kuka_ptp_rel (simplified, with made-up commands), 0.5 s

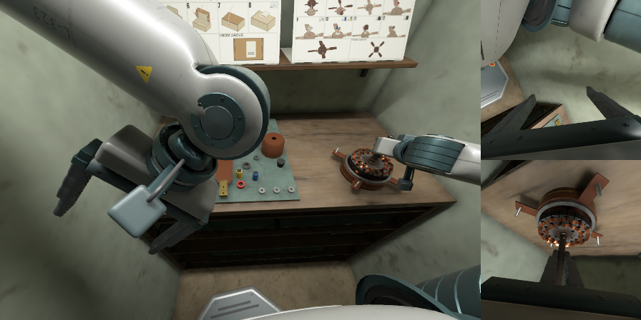R joints 88 98 -99 140 -151 77 -91, 477 -591 130, 63 -47 -62, 59 81 0, 17. L joints 130 5 -96 136 -40 102 -79, 277 146 290, 2 71 -70, 30 67 68, 128. Torso joints 710. Base. Camera 134 -21 555, 67 -13 -73, -19 -98 0

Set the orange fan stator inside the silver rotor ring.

R: PTP_REL {A1 1.23, A2 -0.26, A3 -3.26, A4 -0.17, A5 -1.91, A6 -0.45, A7 1.16}
R: GRIP(0.0)
L: PTP_REL {A1 0.06, A2 0.05, A3 0.06, A4 -0.04, A5 0.07, A6 0.08, A7 -0.06}
